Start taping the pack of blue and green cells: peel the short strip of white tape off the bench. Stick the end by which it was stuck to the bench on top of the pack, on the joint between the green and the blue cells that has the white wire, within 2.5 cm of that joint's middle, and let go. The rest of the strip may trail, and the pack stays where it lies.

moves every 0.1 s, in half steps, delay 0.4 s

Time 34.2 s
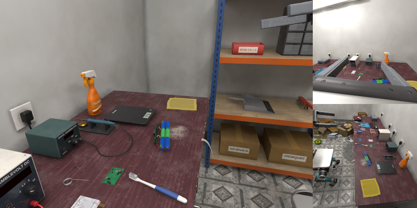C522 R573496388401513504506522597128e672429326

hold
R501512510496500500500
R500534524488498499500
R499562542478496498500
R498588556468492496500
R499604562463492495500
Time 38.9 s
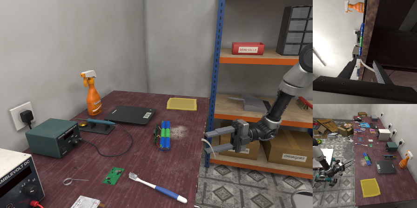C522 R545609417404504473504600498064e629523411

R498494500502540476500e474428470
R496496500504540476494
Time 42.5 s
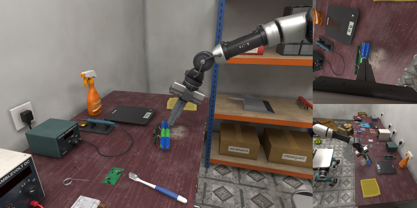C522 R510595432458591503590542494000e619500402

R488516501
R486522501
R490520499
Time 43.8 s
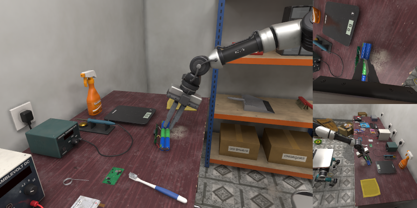C522 R508599432458591502590542495014e616505401

R506508500501500482500
R504504500
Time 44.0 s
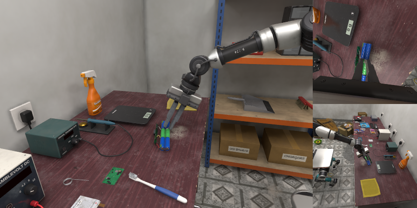C522 R508599433459591502591541495014e615505401

R502500502500500496500
hold
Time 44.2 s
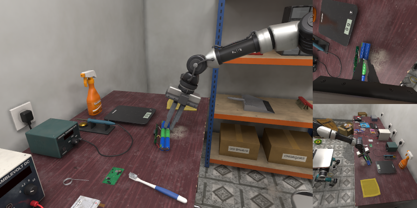C522 R509599432464593502593536495014e612507399

hold
hold
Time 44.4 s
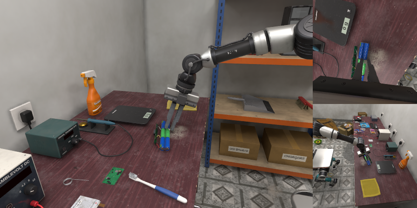C522 R510600432470595502595530495014e608509396

hold
R494498496500500494500
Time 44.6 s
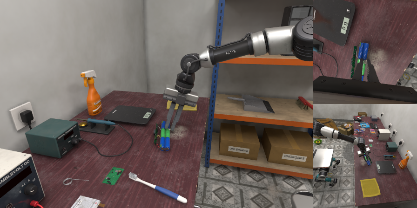C522 R510600432471596502596529495014e608510396

R489494493499500490493
R489494491499500490500
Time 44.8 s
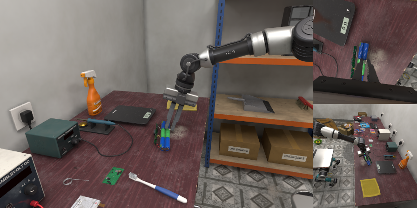C522 R510600432472596501596528495014e607510395

hold
hold
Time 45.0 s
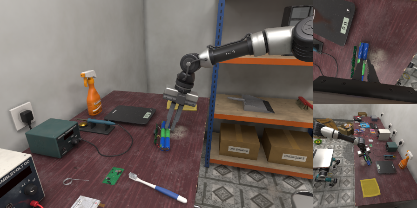C522 R510600432472596501596528495014e607510395

hold
hold
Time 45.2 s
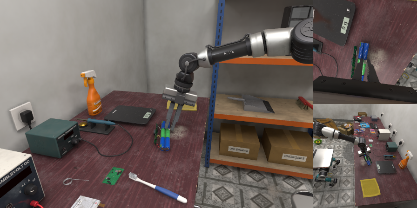C522 R509600432474597501596526495014e605512393

hold
R500502498
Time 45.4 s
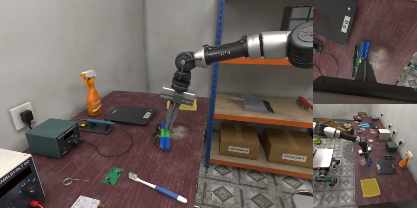C522 R508599431476597501597524495004e602514391

R498504498502500498500
R498508498
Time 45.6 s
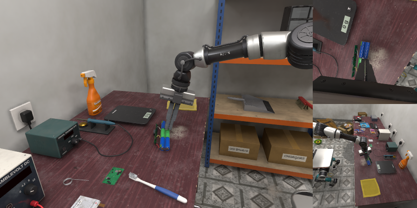C522 R509599431476597501597524495004e602514391

R498512498
R500514500
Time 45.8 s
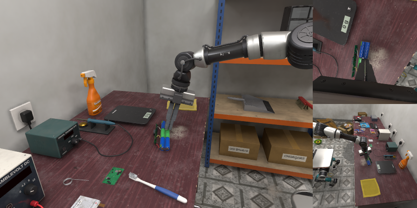C522 R508599431476597501597524495004e602514391

R502514502
hold
